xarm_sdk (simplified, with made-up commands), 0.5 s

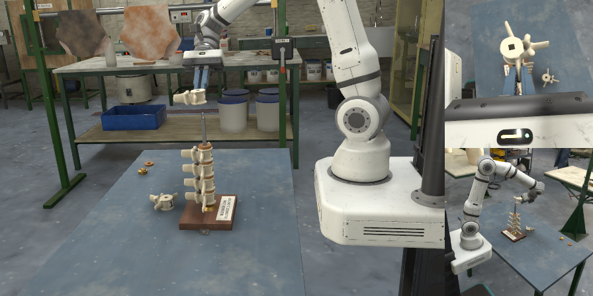R 484 -29 342, 4 68 -74, 100 -7 -2, 7. Base. Camera 245 1035 557, 16 -93 -33, -99 -15 -6
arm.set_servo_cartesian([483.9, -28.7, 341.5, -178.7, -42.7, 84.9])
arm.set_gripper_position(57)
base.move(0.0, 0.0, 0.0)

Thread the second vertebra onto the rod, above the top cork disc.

arm.set_servo_cartesian([502.3, -5.5, 332.8, -178.7, -42.8, 83.7])
arm.set_gripper_position(0)
base.move(-0.1, 0.0, 0.0)
